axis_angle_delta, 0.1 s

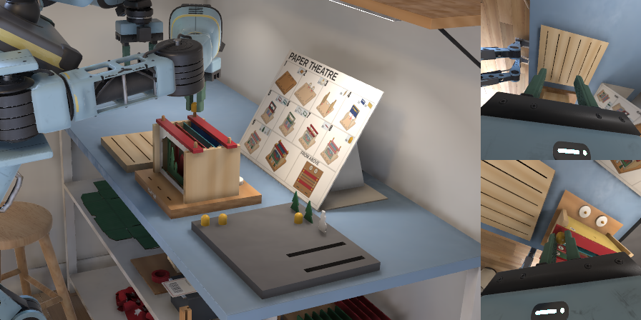R 527 94 957, 0 0 -100, 69 -72 0, 17. L 449 302 1002, -1 0 -100, 100 6 -1, 55. Base. Camera -74 -1633 1535, 36 86 -36, 93 -37 3

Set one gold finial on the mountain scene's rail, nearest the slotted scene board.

right position: 0.0 0.0 -0.8; gripper: 0.0
left position: 0.0 0.0 0.0
base: 0.0 0.0 0.0
